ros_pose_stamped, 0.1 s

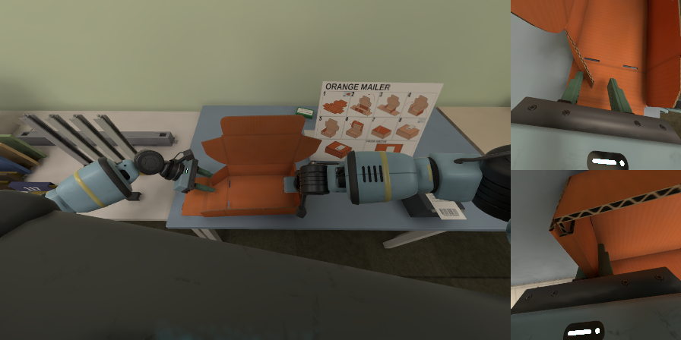R 497 -73 787, 40 9 -91, -21 98 0, 9. L 451 226 804, 20 -68 -71, -98 -20 -9, 44. Base. Head 10 55. Camera 168 13 1337, 57 10 -82, 18 -98 0
right_pose: {position: {x: 0.4966, y: -0.0734, z: 0.7867}, orientation: {x: -0.103, y: 0.972, z: 0.022, w: 0.210}}
right_gripper: {position: 0.0091}
left_pose: {position: {x: 0.4510, y: 0.2259, z: 0.8040}, orientation: {x: 0.706, y: -0.596, z: 0.320, w: 0.209}}
left_gripper: {position: 0.0438}
base: {forward: 0.0000, left: 0.0000, turn_left: 0.000}
head: {pan: 0.180, tilt: 0.959}

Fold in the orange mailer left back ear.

right_pose: {position: {x: 0.4973, y: -0.0745, z: 0.7853}, orientation: {x: -0.098, y: 0.971, z: 0.020, w: 0.215}}
right_gripper: {position: 0.0000}
left_pose: {position: {x: 0.4330, y: 0.1894, z: 0.8008}, orientation: {x: 0.694, y: -0.607, z: 0.343, w: 0.180}}
left_gripper: {position: 0.0435}
base: {forward: 0.0000, left: 0.0002, turn_left: 0.000}
